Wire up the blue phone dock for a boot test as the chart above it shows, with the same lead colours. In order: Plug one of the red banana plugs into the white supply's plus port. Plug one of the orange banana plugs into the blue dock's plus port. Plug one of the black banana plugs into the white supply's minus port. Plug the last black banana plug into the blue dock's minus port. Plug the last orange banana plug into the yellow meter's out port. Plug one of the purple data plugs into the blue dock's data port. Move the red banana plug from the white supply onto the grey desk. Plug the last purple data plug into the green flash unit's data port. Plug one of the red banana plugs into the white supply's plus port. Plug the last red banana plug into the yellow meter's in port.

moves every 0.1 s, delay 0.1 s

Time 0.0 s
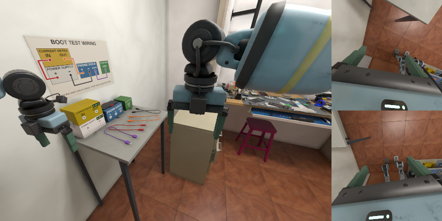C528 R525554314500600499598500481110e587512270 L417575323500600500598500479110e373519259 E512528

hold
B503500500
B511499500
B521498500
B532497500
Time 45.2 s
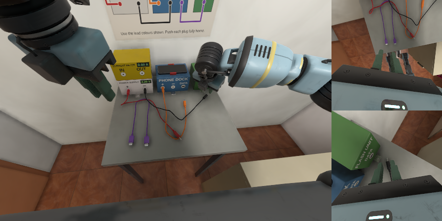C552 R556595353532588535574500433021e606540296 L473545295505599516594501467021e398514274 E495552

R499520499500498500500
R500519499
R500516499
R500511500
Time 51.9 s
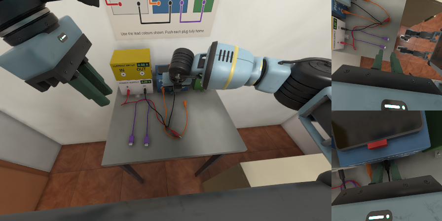C552 R516599359495588547599500510021e589543301 L475545293531595503511500401021e392529273 E495552

hold
hold
R502486495
R505472489
R510462482500501500500
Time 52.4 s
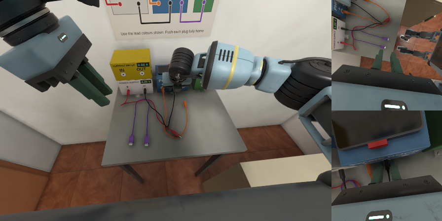C552 R516597358495588546599500510021e589542301 L475545293531595503511500401021e392529273 E495552

R514463476e520478494
R520479472500502500500e524485492
R524500470500502500500
R521520476500502500500
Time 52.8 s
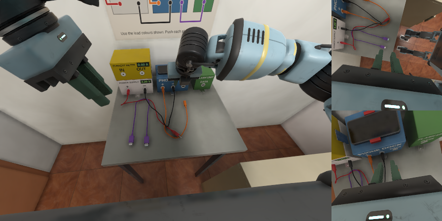C552 R522583349496588547600500509021e598534299 L475545293531595503511500401021e392529273 E495552

R515529484
R507525492499501499500
R503515496
R501508499
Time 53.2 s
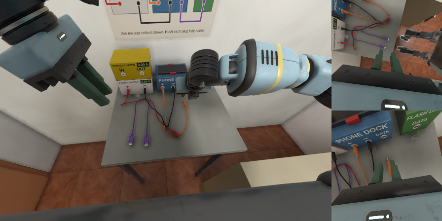C552 R529592341497588547600500507021e605539296 L475545293531595503511500401021e392529273 E495552

R501505500
R500502500
hold
hold
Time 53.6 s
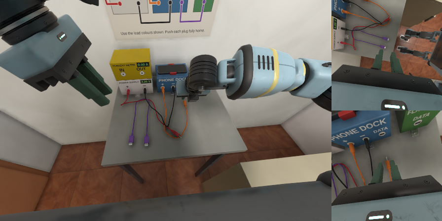C552 R529595341497588547600500506021e605540296 L475545293531595503511500401021e392529273 E495552

hold
hold
R500508500
R500515500
R500519499
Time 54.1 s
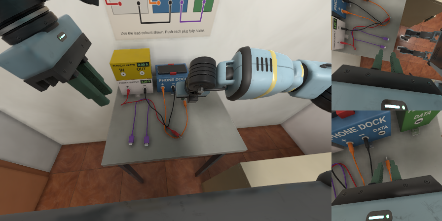C552 R529597341498588547600499506021e605540296 L475545293531595503511500401021e392529273 E495552

R500519499
R500517499
R500512500
hold
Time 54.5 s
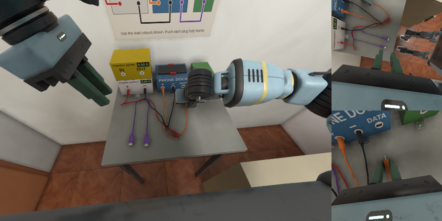C552 R529604340498588547600499506021e605545296 L475545293531595503511500401021e392529273 E495552

hold
R500501500500500501479
hold
hold
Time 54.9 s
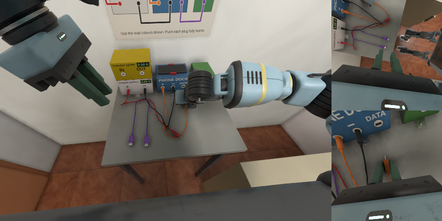C552 R530605340497588547600500506014e605545296 L475545293531595503511500401021e392529273 E495552

hold
hold
hold
R499500492 L498500500500505500500
R500499485 L495500499500510500500
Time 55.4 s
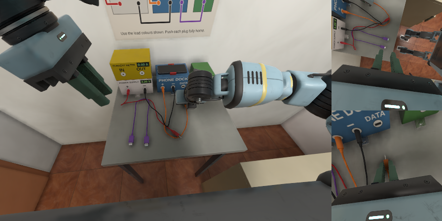C552 R529605340497588547600500506011e605545296 L475545293531595503510500400021e392529273 E495552

R501498481 L493500498500512500500
R502497481 L494500498500512499500
R502497481 L494500498500512499500
R501495482 L493500499500512500500
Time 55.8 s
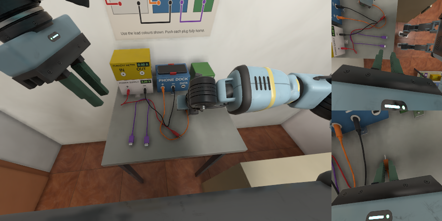C552 R530604332497588547600500506011e607545295 L472545292532595498492500400021e392531273 E495552

R496483485e499489501 L494500499500512500500
R490470491e491480505 L494500498500512500500
R478464498500499500500e480479509 L493500498500512500500e497500498
R468465504 L493500498500511499500e495496495
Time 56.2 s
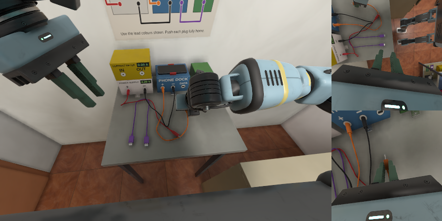C552 R528597327497588547600501506011e606541295 L470545292531595493476500403021e391533273 E495552

R460468510500499500500 L493499499500511499500e494493494
R456474514 L493501499500512500500e497497497
R455479517500499500500 L494500499499512500500e500499500
R454482520 L494500498499512500500e498496498
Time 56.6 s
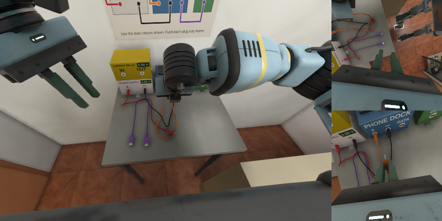C552 R509582332496588547600500508011e591534301 L466545291530595487457501410021e389531271 E495552

R454487522500499500500 L493500498500511500500e496495496
R455487524501499500500 L493499498500511499500e497496497
R460492526 L493500499500512499500e498495496
R467496525501499501500 L493501499500512500500e498491496
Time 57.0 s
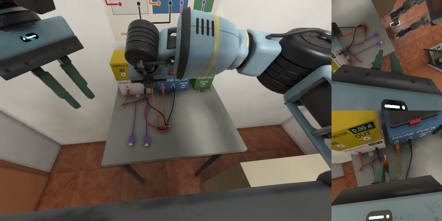C552 R490577341496589546600500509011e571531303 L463545290528594481442500418021e388530270 E495552

R479499520 L493500499500511500500e498495497
R490500513 L493500499500511500500e499496498
R496501508 L493500499499512500500e498494497
R499501505 L494499499499511500500e498494497
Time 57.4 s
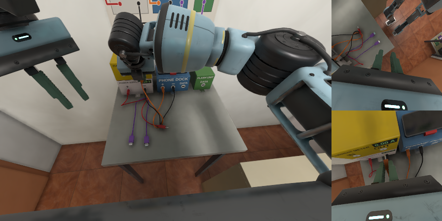C552 R482576349495588547600500510011e559531302 L460545290524594476429500430021e387527268 E495552

R500501502 L496500499500507500500
hold
hold
hold
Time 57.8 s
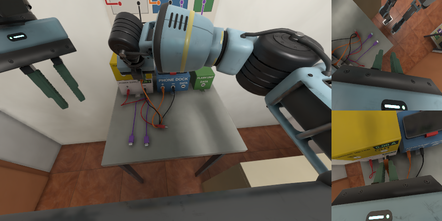C552 R482576350495588547600500510011e558531302 L459545289522594474423500436021e387525268 E495552

hold
R500500504
R500500507500499500500
R500500507
R499499506
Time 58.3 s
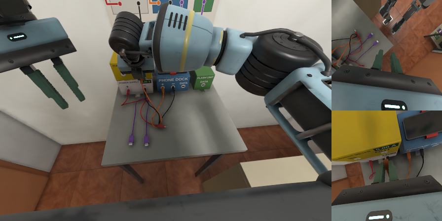C552 R482576351495588547599500510011e558531302 L459545289522594474423500436021e387525268 E495552

R499499507
R499500510
R499500512501500500500
R499500513502500500500
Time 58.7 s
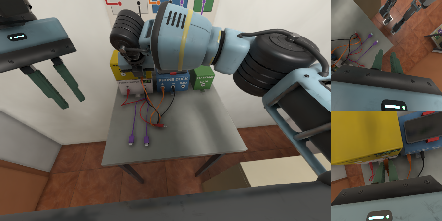C552 R481576354495589546599500511011e557531302 L459545289522594474423500436021e387525268 E495552

R499500512503500501500 L500500501
R499500512
hold
hold
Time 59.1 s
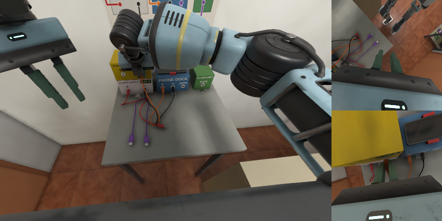C552 R481576355495589546599500511011e555532302 L459545289522594474423500436021e387525268 E495552

hold
hold
R499501513
R499501515504500501500
R499501516
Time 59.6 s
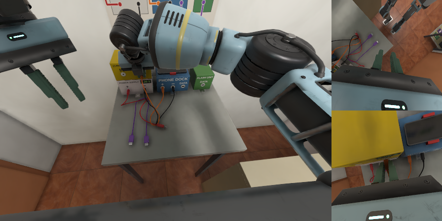C552 R481576356495589546599500511011e555532302 L459545289522594474423500436021e387525269 E495552

R499501516504500501500
hold
R499501516
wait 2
R499501511503500501500
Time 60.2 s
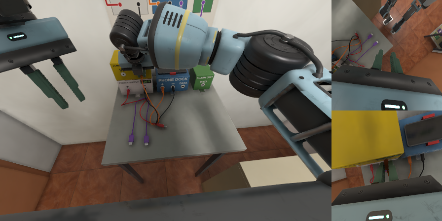C552 R481576357495588546599500511011e554532303 L459544289522594475423500436021e387525269 E495552

R500500506502500501500
R500500503
R500499501501500501500
hold
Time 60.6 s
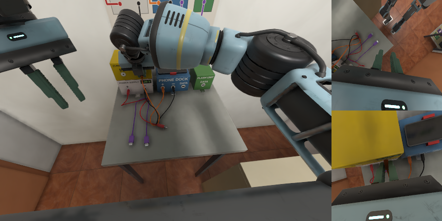C552 R481576355495588547599500511011e556531302 L459545289522594474423500436021e387525268 E495552

R500499501501500500510
hold
hold
hold
hold
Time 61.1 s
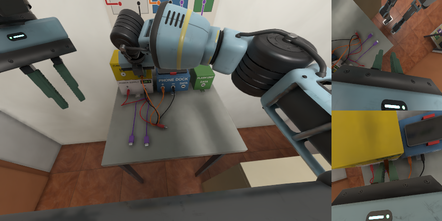C552 R481576356495588547599500511020e556531302 L459545289522594474423500436021e387525268 E495552

hold
hold
hold
L501500499500492500500
R500499499 L502500497501484501500
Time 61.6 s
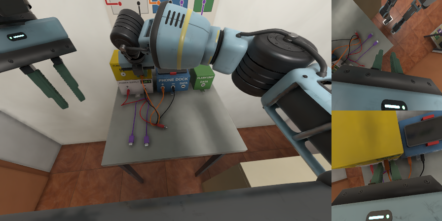C552 R481576356495588547599500511021e556531302 L459545289522594474424500435021e387525268 E495552

R500491492 L502500496501481501500
R502483485499502500503 L502500496501482501500
R503485485498509500500 L502500497501482501500
R503492488497516500500 L502500497501481501500
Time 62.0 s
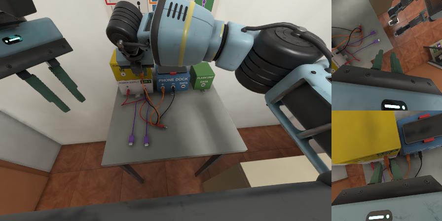C552 R482571352496588547600500508024e557529302 L460545288526595483445500417021e384524265 E495552

R502497489496519500500 L502501497501481501500e494494491
R502497489496519501500 L501500498501481502500
R503498489496519501500 L501500497500481502500
R503499489496519501500 L502500497500482501500
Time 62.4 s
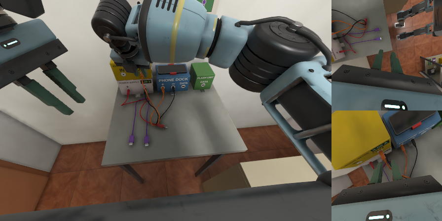C552 R483570347508591541598501480024e552527301 L461545287528596492470500404021e382522261 E495552

R503499488496519501500 L501500497500482501500
R503499488497519501500 L501500497500481501500e498491493
R503500487497519502500 L502500497500481502500
R503501486497519502500e494498498 L502500498501481502500
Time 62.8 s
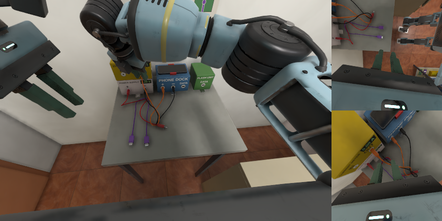C552 R484569342516593534590500456024e548527299 L461545285528596499495500400021e380520258 E495552

R503502486497519502500e495491497 L501500498500482501500
R503502486498519502500e497486497 L500500497500482501500
R503503485498519502500e499488497 L500500497500481502500
R503502485498519502500e499489497 L501499497500481502500
